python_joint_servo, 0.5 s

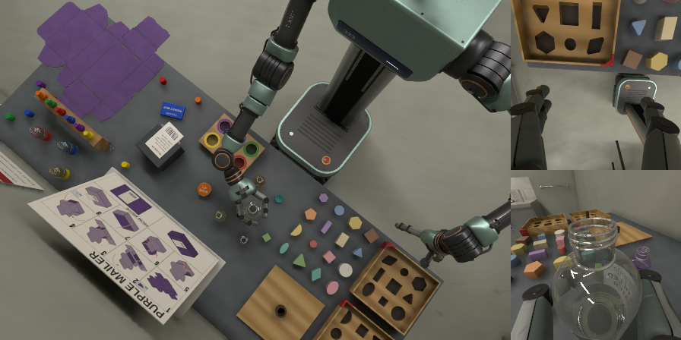R joints 34 -6 37 72 -61 -11, 640 36 87, 32 88 -34, 94 -35 0, 25, tips 0 -23 143, 12 16 144, -12 22 145. L joints -13 71 109 68 -83 108, 384 473 153, 0 0 -100, 0 -100 0, 126, tips 0 75 145, 12 -74 147, -12 -74 147. Torso joints 843. Base. Camera 683 51 1303, -13 -10 -99, -62 78 0
right.servo_j([0.595, -0.111, 0.649, 1.255, -1.057, -0.184])
right.gripper.move(0.025)
right.move_thumb(0.000, -0.023, 0.143)
right.move_index(0.012, 0.016, 0.144)
right.move_middle(-0.012, 0.022, 0.145)
left.servo_j([-0.229, 1.247, 1.900, 1.193, -1.456, 1.884])
left.gripper.move(0.126)
left.move_thumb(0.000, 0.075, 0.145)
left.move_index(0.012, -0.074, 0.147)
left.move_middle(-0.012, -0.074, 0.147)
torso.move(0.843)
base.move(0.000, 0.000, 0.000)

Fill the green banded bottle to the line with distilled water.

right.servo_j([0.521, -0.121, 0.894, 1.156, -1.117, -0.003])
right.gripper.move(0.008)
right.move_thumb(0.000, -0.006, 0.138)
right.move_index(0.012, 0.004, 0.141)
right.move_middle(-0.012, 0.009, 0.141)
left.servo_j([-0.232, 1.251, 1.901, 1.196, -1.451, 1.886])
